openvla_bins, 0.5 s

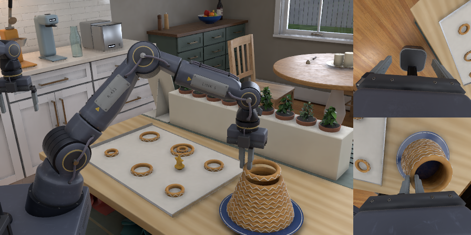R 213 144 1109, 4 93 37, 90 13 -41, 12. L -590 -33 1363, 4 93 37, 100 -7 6, 110. Base. Camera 728, -4 -93 -37

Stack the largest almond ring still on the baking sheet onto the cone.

128 138 132 129 128 127 52 128 128 128 128 128 128 255 128 128 128
